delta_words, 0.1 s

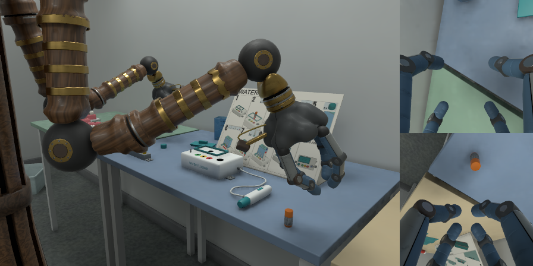R 251 244 593, 48 88 -3, 67 -35 65, 32, tips 0 -26 179, 26 0 179, 0 26 179, -25 0 179. L -117 244 1454, 37 84 40, 32 28 -90, 108, tips 0 64 179, 64 0 179, 0 -63 179, -64 0 179. Base. Camera 365, 0 23 97, 100 1 0

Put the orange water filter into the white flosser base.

R right 1 down 7 near 1 close 1i500501500m500500500r499501500 L down 6t500500500i501500500m500499500r499500500 B500500500
